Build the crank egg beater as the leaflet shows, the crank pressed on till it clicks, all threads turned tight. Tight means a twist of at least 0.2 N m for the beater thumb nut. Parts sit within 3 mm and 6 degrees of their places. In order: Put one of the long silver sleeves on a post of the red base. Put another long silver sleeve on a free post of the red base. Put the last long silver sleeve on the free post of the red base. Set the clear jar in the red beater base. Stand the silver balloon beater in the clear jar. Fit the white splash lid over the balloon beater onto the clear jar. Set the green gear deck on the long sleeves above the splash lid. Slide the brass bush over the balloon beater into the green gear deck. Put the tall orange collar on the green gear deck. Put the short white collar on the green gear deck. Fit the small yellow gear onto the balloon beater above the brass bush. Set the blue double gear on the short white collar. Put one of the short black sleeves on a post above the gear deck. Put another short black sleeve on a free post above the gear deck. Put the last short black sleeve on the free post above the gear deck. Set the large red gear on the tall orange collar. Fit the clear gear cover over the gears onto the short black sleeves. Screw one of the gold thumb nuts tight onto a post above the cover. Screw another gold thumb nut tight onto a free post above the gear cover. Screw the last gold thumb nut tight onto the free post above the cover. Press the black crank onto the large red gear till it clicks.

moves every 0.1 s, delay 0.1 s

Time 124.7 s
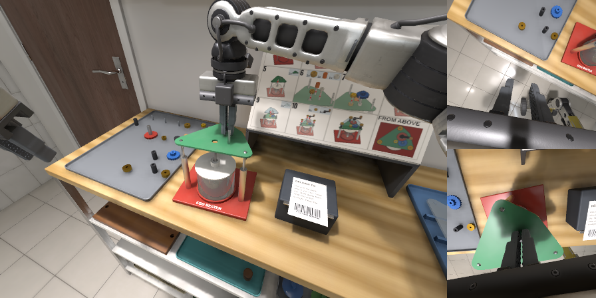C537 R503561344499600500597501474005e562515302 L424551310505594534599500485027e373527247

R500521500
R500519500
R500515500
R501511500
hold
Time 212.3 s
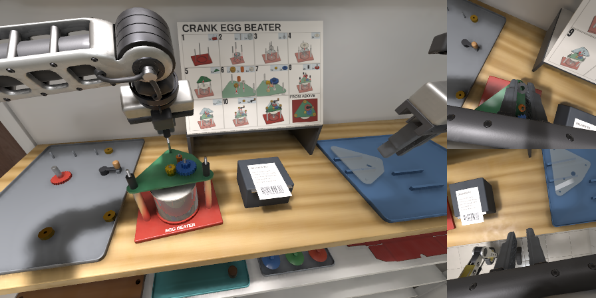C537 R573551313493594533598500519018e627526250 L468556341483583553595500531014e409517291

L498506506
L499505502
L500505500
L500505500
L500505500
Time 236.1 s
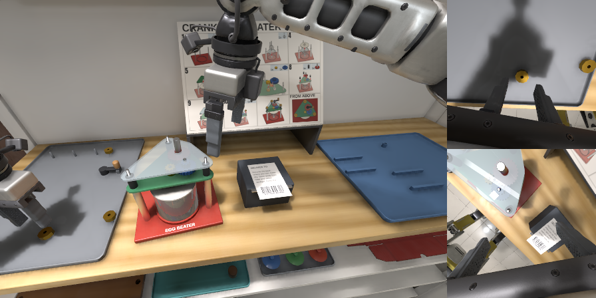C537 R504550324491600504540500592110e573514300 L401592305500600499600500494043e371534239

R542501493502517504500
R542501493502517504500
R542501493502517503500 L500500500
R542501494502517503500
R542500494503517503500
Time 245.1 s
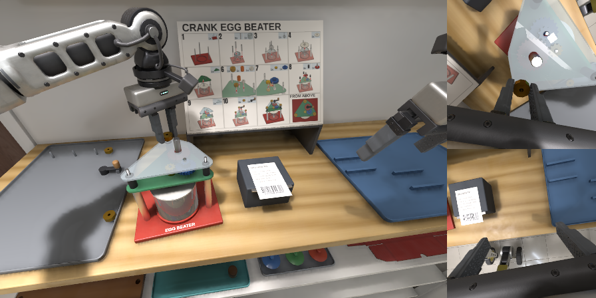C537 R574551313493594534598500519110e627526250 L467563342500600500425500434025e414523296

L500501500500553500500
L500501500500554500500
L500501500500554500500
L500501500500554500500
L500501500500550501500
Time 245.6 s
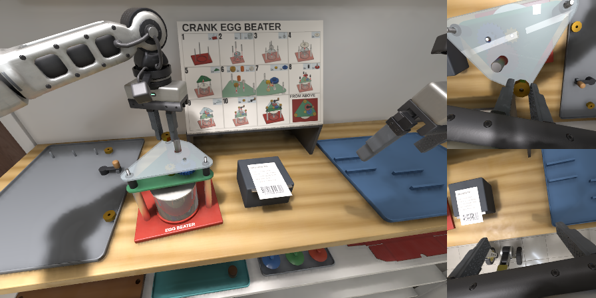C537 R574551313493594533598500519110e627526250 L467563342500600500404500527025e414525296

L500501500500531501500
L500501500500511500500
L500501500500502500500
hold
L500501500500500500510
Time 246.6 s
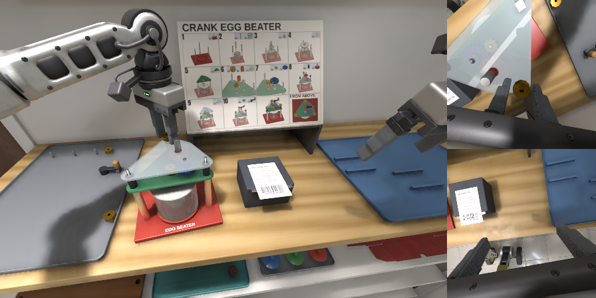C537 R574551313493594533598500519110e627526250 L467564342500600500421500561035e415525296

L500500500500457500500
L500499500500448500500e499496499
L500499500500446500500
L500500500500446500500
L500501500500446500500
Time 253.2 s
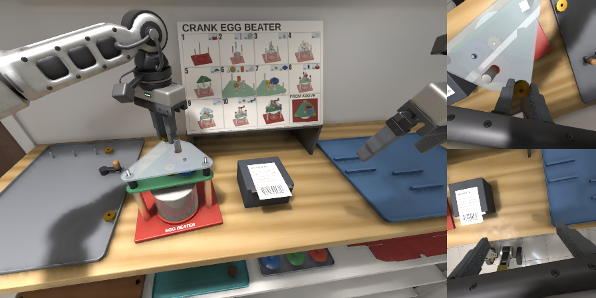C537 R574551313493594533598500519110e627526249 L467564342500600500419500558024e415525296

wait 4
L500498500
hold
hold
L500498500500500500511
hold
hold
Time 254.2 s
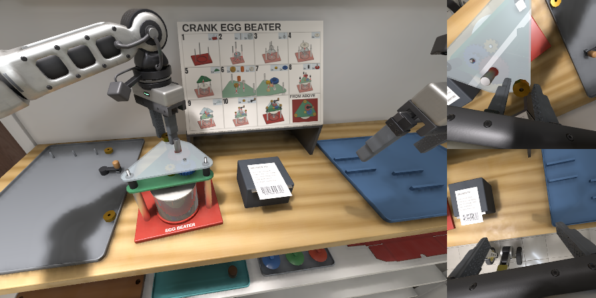C537 R574551313493594533598500519110e627526250 L467563342500600500421500562035e414525296

hold
L500501500500488500500
L500500500500467500500
L500500500500452501500
L500500500500447500500
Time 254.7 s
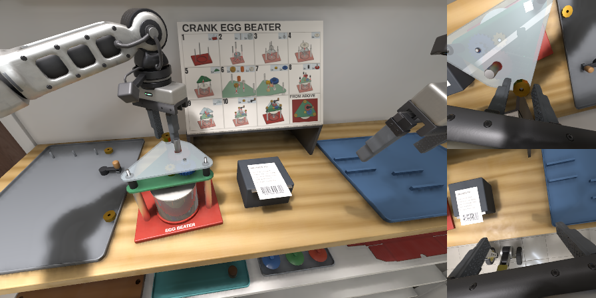C537 R574551313493594533598500519110e627526250 L467563342500600500403500525035e415525296

L500500500500446500500
L500500500500445500500
L500500500500445500500
L500500500500446500500e498495498
L500500500500446500500
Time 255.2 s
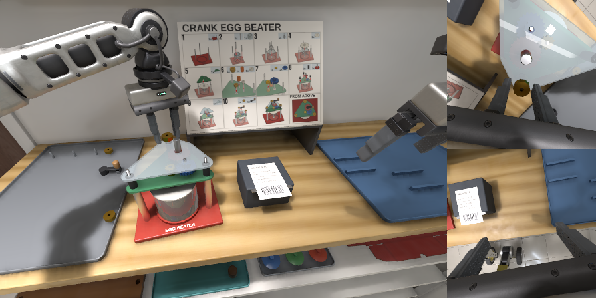C537 R574551313493594533598500519110e627526249 L467564342500600500428500431035e415524296

L500500500500446500500
L500500500500446500500
L500500500500446500500
L500500500500446500500
L500500500500446500500
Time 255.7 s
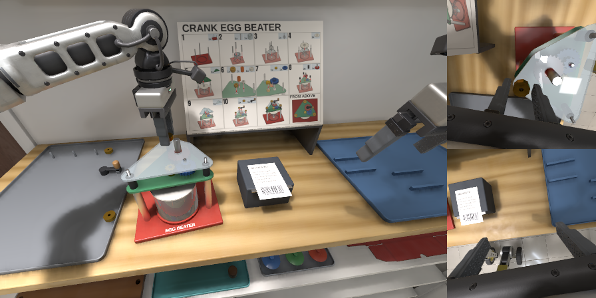C537 R574551313493594533598500519110e627526250 L467564342500600500520500402035e415523295

L500500500500446500500
L500500500500446500500
L500500500500445501500
L500500500500445501500
L500500500500446500500
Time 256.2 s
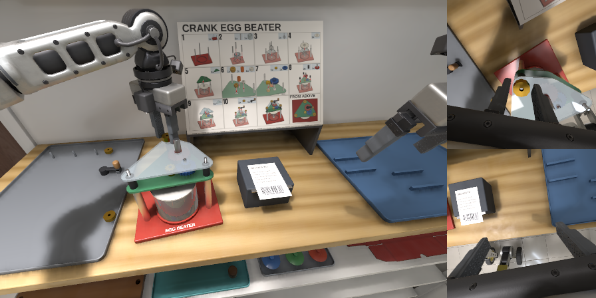C537 R574551313493594533598500519110e627526249 L467564342500600500590500456035e415522295

L500500500501446500500
L500500500500446500500e500494499
L500500500500446500500
L500500500500446500500
L500500500500446500500
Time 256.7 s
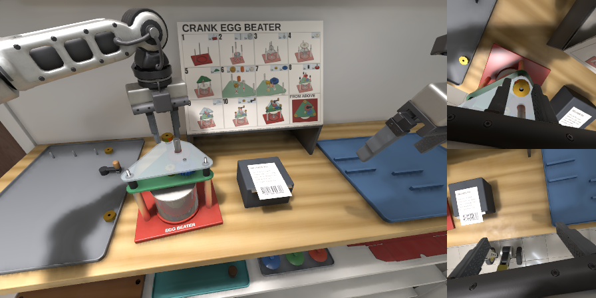C537 R574551313493594533598500519110e627526250 L467564342500600500585500552035e414520295

L500500500500446500500
L500500500500446500500
L500500500500446500500
L500500500500446500500
L500500500500458500500
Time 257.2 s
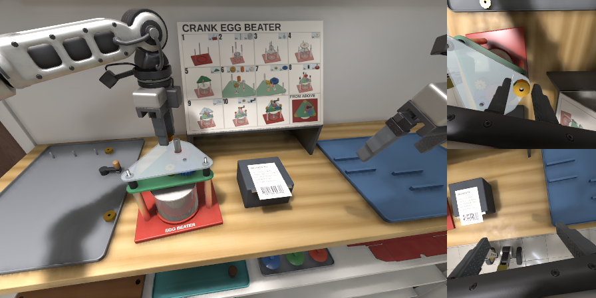C537 R574551313493594533598500519110e627526250 L467564342500600500501500600035e414519294

L500500500500479500500
hold
hold
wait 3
L500501500
hold
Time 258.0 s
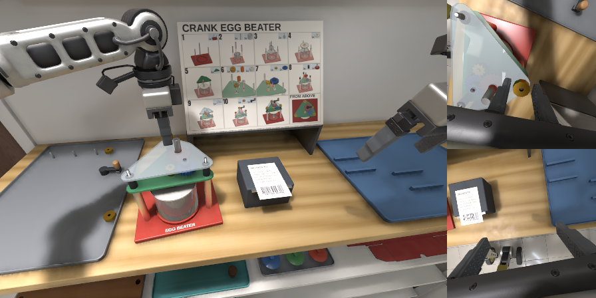C537 R574551313493594533598500519110e627526250 L467564342500600500473500596035e414518294

hold
hold
L500500500500500500465
hold
hold
hold
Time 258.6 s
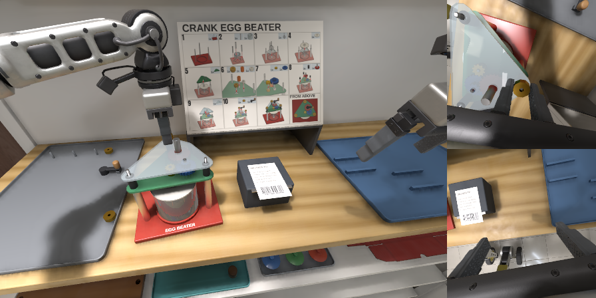C537 R574551313493594533598500519110e627526250 L467564342500600500473500596025e414518294

L500500500500512500500
L500500500500533500500
L500500500500548500500
L500500500500554500500
L500500500500547500500
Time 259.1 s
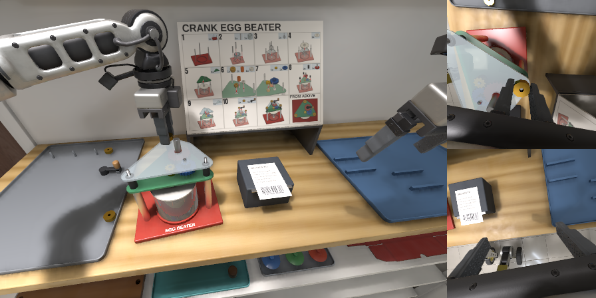C537 R574551313493594533598500519110e627526250 L467564342500600500524500597025e414520295

L500500500500532500500
L500500500500521500500
L500500500500518500500
L500500500500518500500
L500500500500518500500
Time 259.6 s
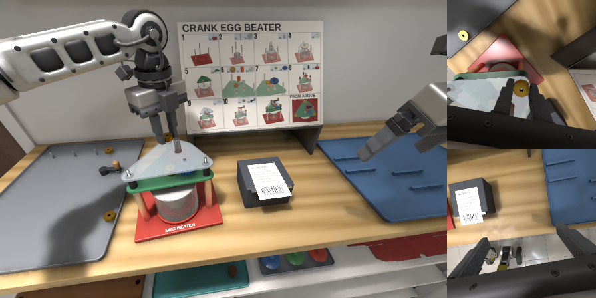C537 R574551313493594533598500519110e627526250 L467564342500600500568500574025e414520295

L500500500500526500500
L500500500500540500500
L500500500500550500500
L500500500500554500500e500500500
L500500500500554500500
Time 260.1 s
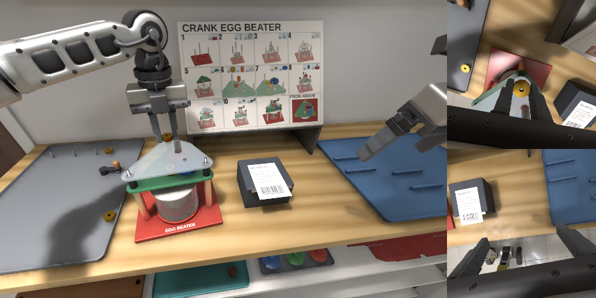C537 R574551313493594533598500519110e627526250 L467564342500600500598500521025e414522295

L500500500500554500500
L500500500500546500500
L500500500500532500500
L500499500500522500500
L500499500500518500500
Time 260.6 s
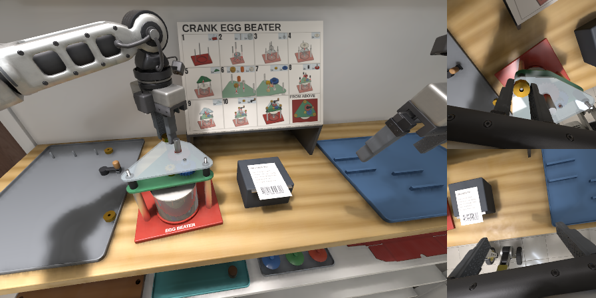C537 R574551313493594533598500519110e627526249 L467564342500600500577500437025e414522295

L500499500500518500500
L500499500500518500500
L500499500500526500500
L500499500500540500500
L500499500500542500500
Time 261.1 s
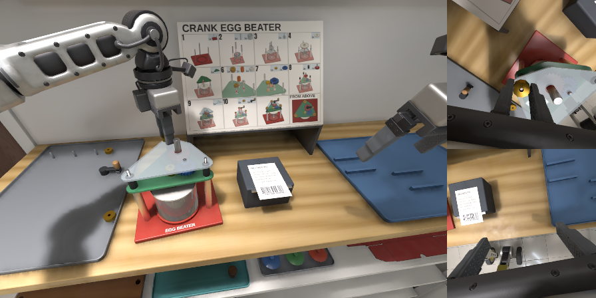C537 R574551313493594533598500519110e627526249 L467564342500600500551500414025e414523295

L500499500500531500500
L500499500500522500500
L500499500500519500500
L500499500500518500500
L500499500500517500500
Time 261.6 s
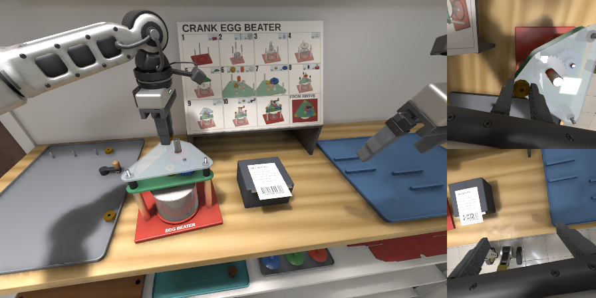C537 R574551313493594533598500519110e627526249 L467564342500600500493500400025e414524296

L500499500500525500500
L500499500500540500500
L500499500500551500500
L500499500500554500500
L500499500500554500500
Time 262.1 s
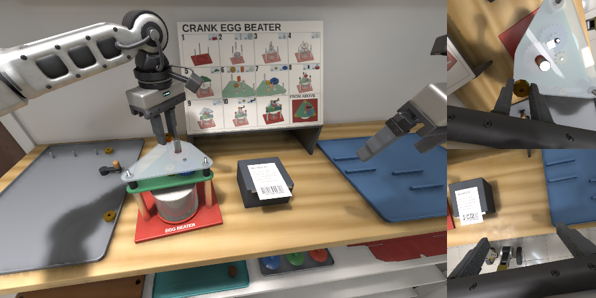C537 R574551313493594533598500519110e627526249 L467564342500600500440500420025e414524296

L500499500500554500500
L500499500500554500500
L500499500500554500500
L500499500500555500500
L500499500500555500500
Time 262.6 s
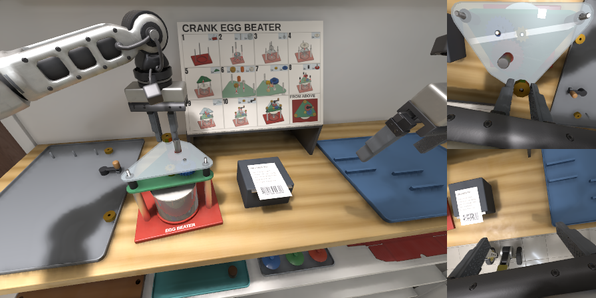C537 R574551313493594533598500519110e627526249 L467564342500600500402500518025e415526296

L500499500500542500500
L500499500500520500500
hold
L500499500500501500500
hold
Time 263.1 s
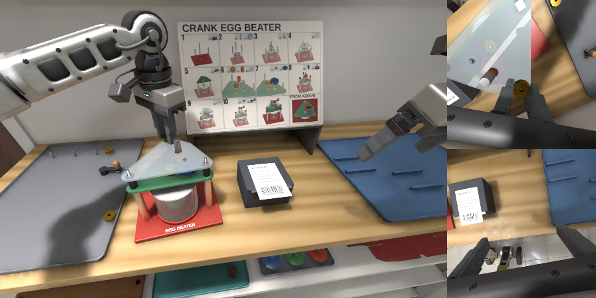C537 R574551313493594533598500519110e627526249 L467564342500600500422500562025e415526296

hold
L500499500500500500510
hold
hold
hold
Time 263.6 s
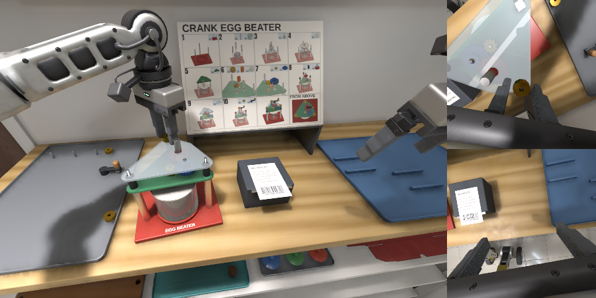C537 R574551313493594533598500519110e627526250 L467564342500600500422500562035e415526296

L500500500500487500500e499496499
L500500500500466500500
L500500500500452500500
L500501500499447500500
L500500500499446500500
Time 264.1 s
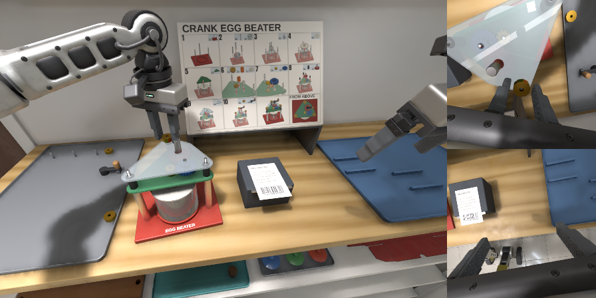C537 R574551313493594533598500519110e627526249 L467564342500600500403500525035e414525296

L500500500500445500500
L500500500500445500500
L500500500500446500500
L500500500500446500500
L500500500500446500500
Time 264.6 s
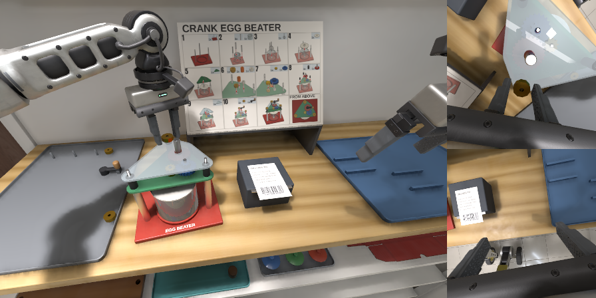C537 R574551313493594533598500519110e627526249 L467564342500600500428500431035e415524296

L500500500500446500500
L500500500500446500500e500494499
L500500500500446500500
L500499500500446500500
L500500500500446501500
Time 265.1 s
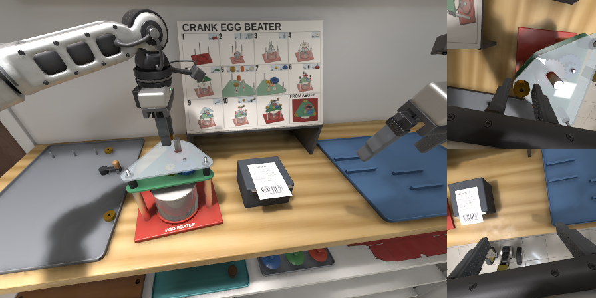C537 R574551313493594533598500519110e627526250 L468563342500600500530500404035e414522295

L500500500500446501500
L500500500500446500500
L500500500500445500500
L500500500500445500500
L500500500501446500500
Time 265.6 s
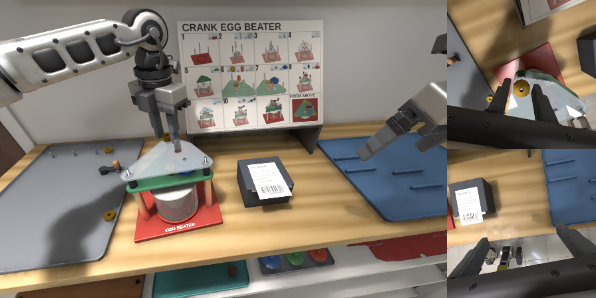C537 R574551313493594534598500519110e627526250 L467564342500600500594500465035e415521295

L500500500501446500500
L500500500500446500500
L500500500499446500500
L500500500500446500500
L500500500500446500500
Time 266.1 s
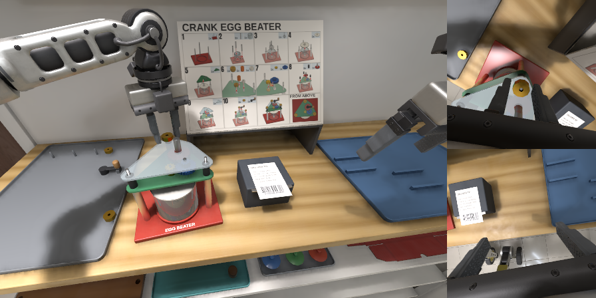C537 R574551313493594533598500519110e627526250 L467564342500600500580500561035e414520295

L500500499500446500500
L500500500500446500500
L500500500500446500500e500494499
L500500500500458500500
L500500500500479500500
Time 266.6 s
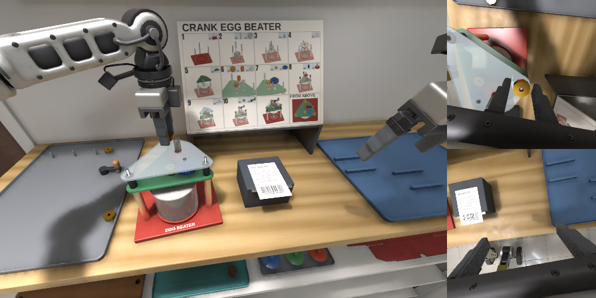C537 R574551313493594533598500519110e627526250 L467564342500600500483500599035e414518294

L500500500
hold
hold
L500500500500500500465
hold
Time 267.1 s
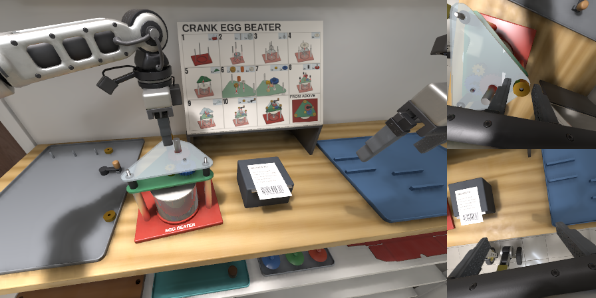C537 R574551313493594533598500519110e627526250 L467564342500600500473500596035e414518294

hold
hold
L500500500500512500500
L500500500500534500500
L500500500500549500500
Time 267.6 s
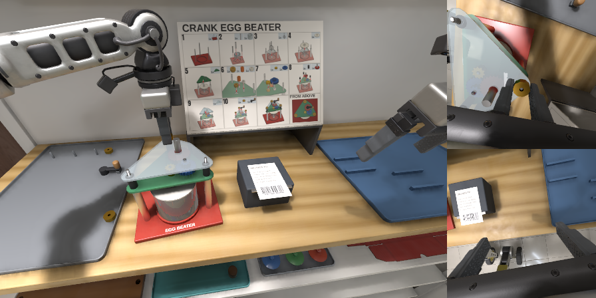C537 R574551313493594533598500519110e627526250 L467564342500600500495500600026e414518294

L500500500500554500500
L500500500500554500500
L500500500500554500500
L500500500500554500500
L500500500500554500500
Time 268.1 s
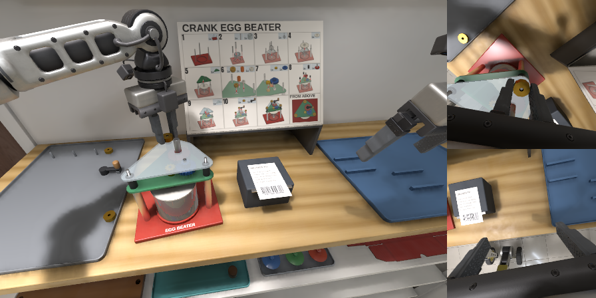C537 R574551313493594533598500519110e627526250 L467564342500600500576500565026e414520295

L500500500500554500500
L500500500500554500500
L500500500500555500500
L500500500500555500500
L500500500500554500500
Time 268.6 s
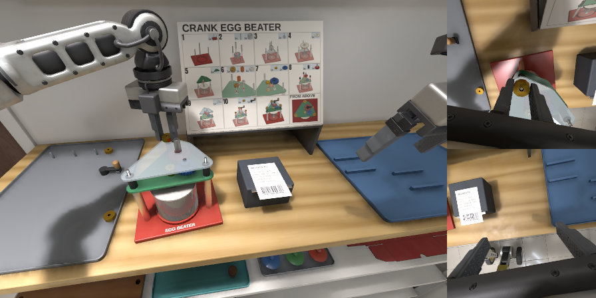C537 R574551313493594533598500519110e627526250 L467564342500600500596500471026e414522295

L500500500500554500500
L500500500500554500500
L500500500500554500500e499498499
L500500500500554500500
L500500500500555500500
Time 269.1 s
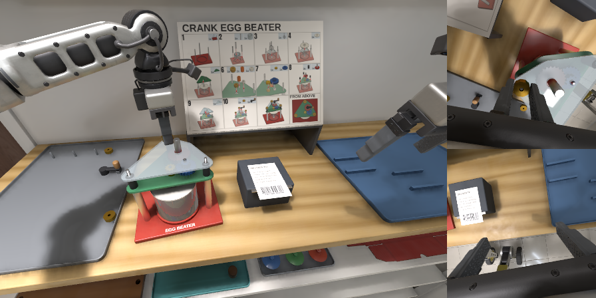C537 R574551313493594533598500519110e627526250 L467564342500600500517500401026e414523295

L500500500500555500500
L500500500500554500500
L500500500500554500500
L500499500500554500500
L500499500500554500500
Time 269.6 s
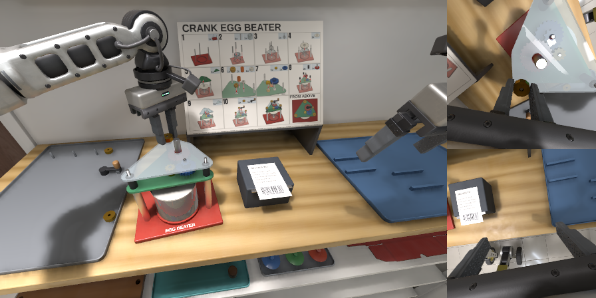C537 R574551313493594533598500519110e627526249 L467564342500600500432500426026e414524296

L500499500500554500500
L500499500500554500500
L500499500500555500500
L500499500500555500500
L500499500500554500500
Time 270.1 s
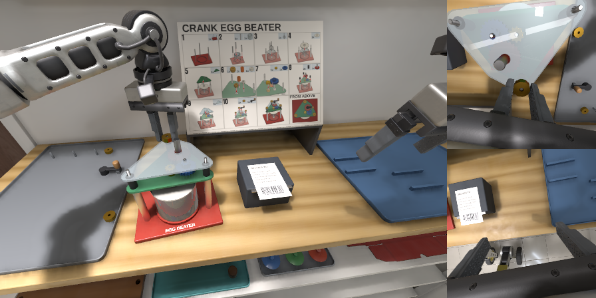C537 R574551313493594533598500519110e627526249 L467564342500600500404500528026e415525296

L500499500500542500500
L500499500500521500500
hold
hold
hold
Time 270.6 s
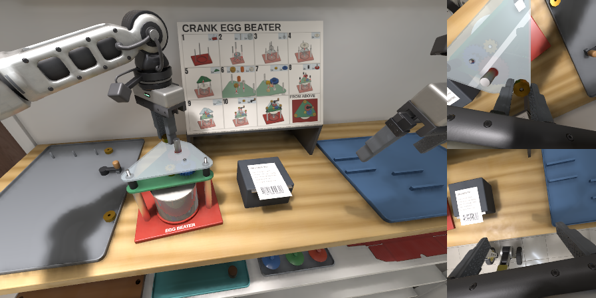C537 R574551313493594533598500519110e627526249 L467564342500600500422500562026e415526296

hold
hold
L500498500
hold
hold
L500498500500500500510
L500498500500500500509
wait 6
L500501500499488500500
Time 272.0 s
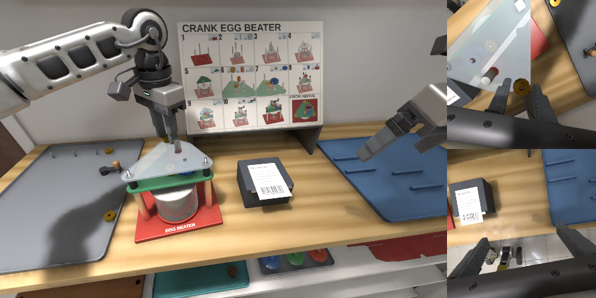C537 R574551313493594533598500519110e627526249 L467564342500600500422500562035e415525296

L500501500500466500500
L500501500500451500500
L500500500500447500500
L500500500500446500500
L500500500500446500500e498495498
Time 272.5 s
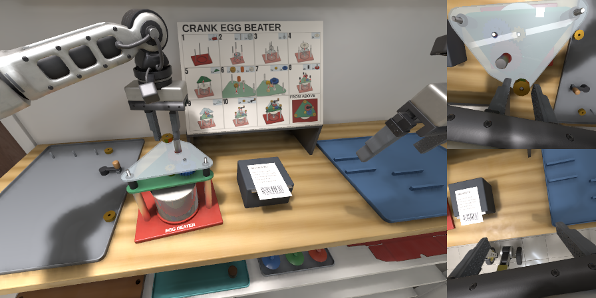C537 R574551313493594533598500519110e627526249 L468564342500600500401500484035e415525296

L500500500500446500500
L500499500500446500500
L500500500500446500500
L500500500500446500500
L500500500500446500500
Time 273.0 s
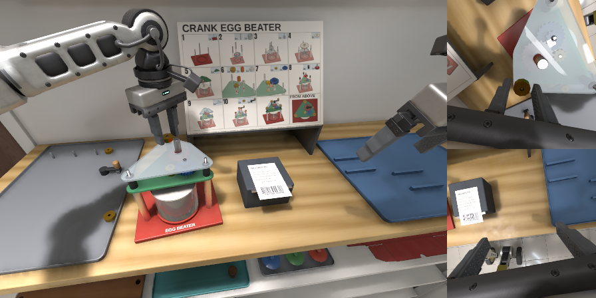C537 R574551313493594533598500519110e627526249 L467564342500600500451500413035e415523296

L500500500500445500500
L500500500500445500500
L500500500500446500500
L500500500500446500500
L500500500500446500500
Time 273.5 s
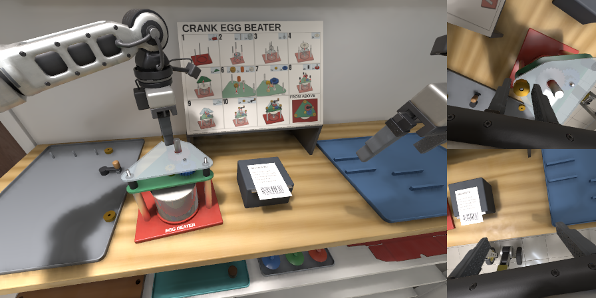C537 R574551313493594533598500519110e627526249 L468564342500600500548500412035e415523296

L500500500500446500500
L499500500500446500500
L499500500500446501500e499494498
L500500500500446501500
L501500500500446500500
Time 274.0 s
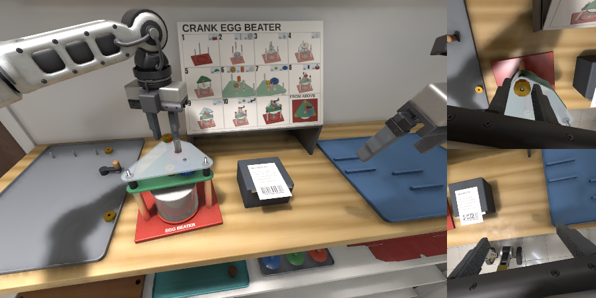C537 R574551313493594533598500519110e627526249 L467564342500600500600500494035e414521295

L500500500500446500500
L500500500500446500500
L500500500500446500500
L500500500500445500500
L500500500500445500500
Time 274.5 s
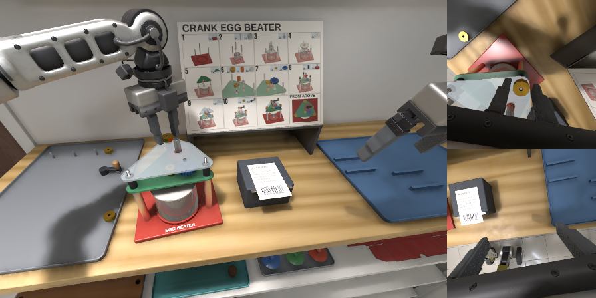C537 R574551313493594533598500519110e627526250 L467564342500600500558500581035e414520295

L500500499500446500500
L500500500500446500500
L500500500500458501500
L500500500500480501500
L500500500500495500500
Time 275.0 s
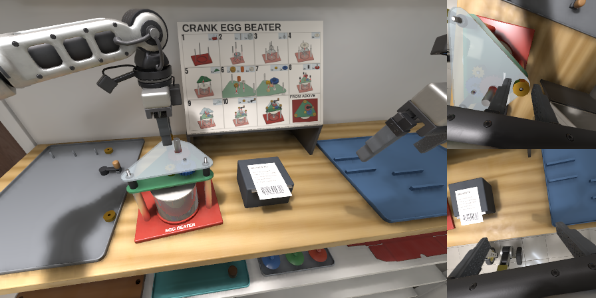C537 R574551313493594533598500519110e627526250 L467564342500600500474500597035e414519295

hold
hold
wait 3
L500501500
hold
hold
